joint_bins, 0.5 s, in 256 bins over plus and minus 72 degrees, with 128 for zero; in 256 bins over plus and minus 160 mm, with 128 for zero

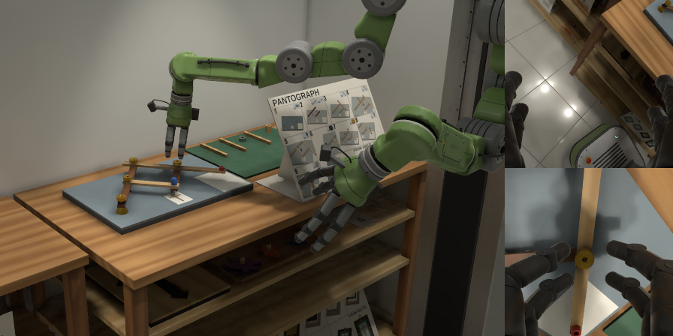R joints 42 13 55 21 25 -97 105, 477 -581 103, 7 -15 -99, -47 -87 10, 34, tips 18 -25 146, 18 25 146, -18 25 146, -18 -25 146. L joints 22 -26 71 70 84 -122 97, 523 192 252, 41 -55 -73, -52 -80 31, 126, tips 18 74 147, 18 -74 147, -18 -74 147, -18 74 147. Torso joints 748. Base. Camera 1173 1157 809, -44 -81 -38, -88 47 2

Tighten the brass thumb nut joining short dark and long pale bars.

130 148 109 123 140 114 39 69 128 128 128 128 128 128 128 128 128 128 128 128 128 128 128 128 128 128 128 255 128 128 128 128 128 128 128 128 128 128 128 128 128 128 128 128
